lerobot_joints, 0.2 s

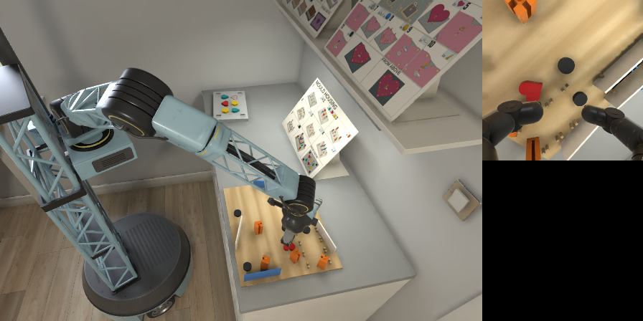R joints 79 57 32 82 -17 44 -71, 523 -647 85, 23 9 -97, 90 36 25, 46, tips 0 -36 158, 30 124 157, 0 34 160, -30 124 157. Torso joints 599. Camera 50 -967 966, 41 57 -71, 82 -57 1
{"j1.pos": 78.8, "j2.pos": 57.4, "j3.pos": 31.8, "j4.pos": 81.8, "j5.pos": -17.1, "j6.pos": 44.4, "j7.pos": -70.5, "grip.pos": 30, "thumb_x.pos": 0.0, "thumb_y.pos": -35.9, "thumb_z.pos": 158.2, "index_x.pos": 30.3, "index_y.pos": 124.4, "index_z.pos": 157.3, "middle_x.pos": 0.0, "middle_y.pos": 33.7, "middle_z.pos": 160.0, "ring_x.pos": -30.3, "ring_y.pos": 124.4, "ring_z.pos": 157.0, "t1.pos": 598.8}

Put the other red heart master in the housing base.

{"j1.pos": 78.4, "j2.pos": 59.0, "j3.pos": 31.2, "j4.pos": 81.3, "j5.pos": -17.5, "j6.pos": 43.2, "j7.pos": -70.7, "grip.pos": 30, "thumb_x.pos": 0.0, "thumb_y.pos": -36.6, "thumb_z.pos": 158.1, "index_x.pos": 30.3, "index_y.pos": 124.5, "index_z.pos": 157.5, "middle_x.pos": 0.0, "middle_y.pos": 34.2, "middle_z.pos": 159.8, "ring_x.pos": -30.3, "ring_y.pos": 124.0, "ring_z.pos": 157.7, "t1.pos": 598.7}
